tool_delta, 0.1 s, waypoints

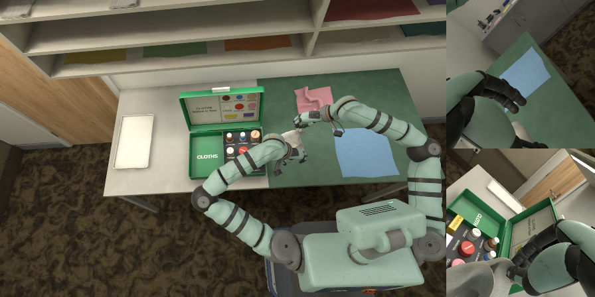R 256 884 468, -18 98 5, -96 -19 22, 0, tips 14 38 102, 16 50 104, 5 46 104. L 214 903 320, 1 100 0, -98 1 -19, 50, tips 12 -8 104, 18 -71 105, 3 -71 105. Base. Camera 1209, -7 92 39, 100 7 0

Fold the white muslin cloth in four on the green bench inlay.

R501501498498500503500t502520489i501487495m500492496 L497519503502498487503t500501500i500499500m500499500 B500499500
